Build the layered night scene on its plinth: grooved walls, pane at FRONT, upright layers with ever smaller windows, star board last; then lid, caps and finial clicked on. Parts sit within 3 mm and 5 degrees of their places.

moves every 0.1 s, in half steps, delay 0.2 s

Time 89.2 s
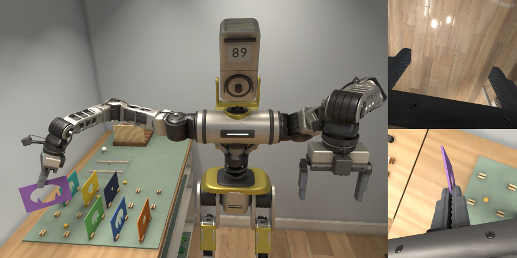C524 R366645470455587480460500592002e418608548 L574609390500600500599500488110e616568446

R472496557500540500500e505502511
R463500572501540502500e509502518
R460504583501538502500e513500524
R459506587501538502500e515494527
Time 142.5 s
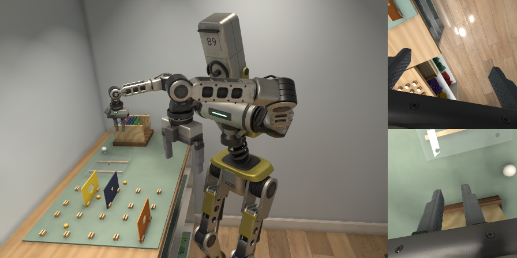C524 R398671633500600500401500514026e468611656 L492608434500600500570500429110e560567452

R478510394
R478510396
R478510396
R478510394
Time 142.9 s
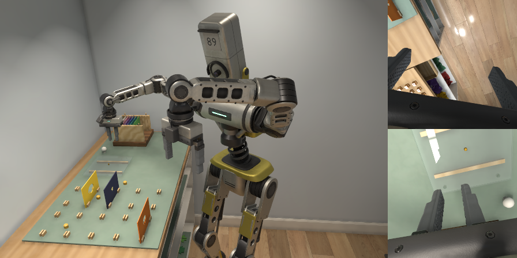C524 R394674610500600500401500514026e456611649 L492609434500600500570500429110e560567452

R478510394
R478510396
R478510396
R478510396
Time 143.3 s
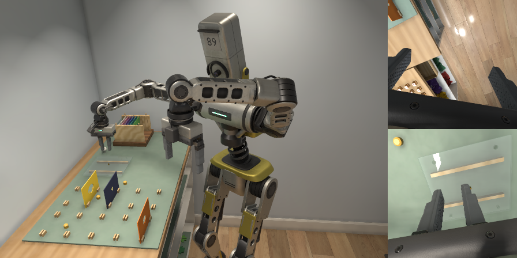C524 R389676587500600500401500514026e443614638 L492609434500600500570500429110e560567452

R478510394
R478510394e457504416
R478510396e461504409
R481506404
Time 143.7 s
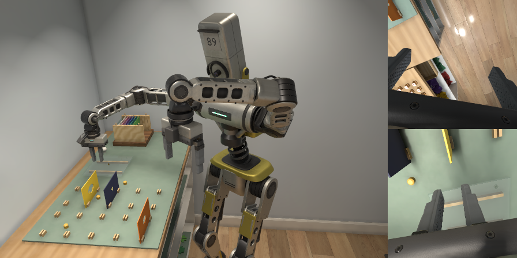C524 R384679562501600500401501514026e430617617 L492609434500600500570500429110e560567452

R484508415
R487506437
R491504457
R494502479
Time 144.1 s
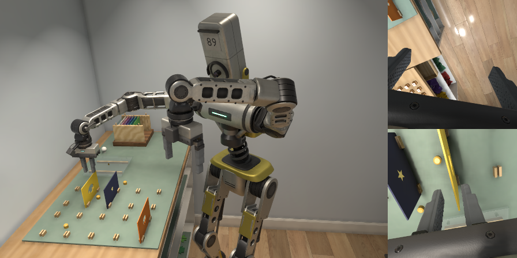C524 R380680545500600500401500514026e425618603 L492609434500600500570500429110e560567452

hold
hold
R502512501
R502524501502500499500
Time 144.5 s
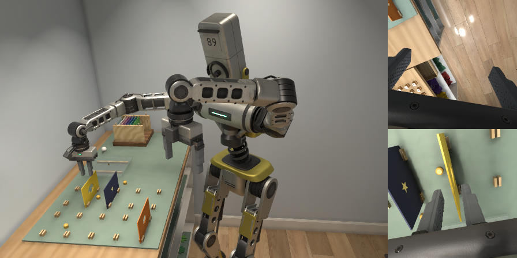C524 R379680541500600500401500514026e424619597 L492609434500600500570500429110e560567452

R502534501
R502536501
R501532502
R500522500
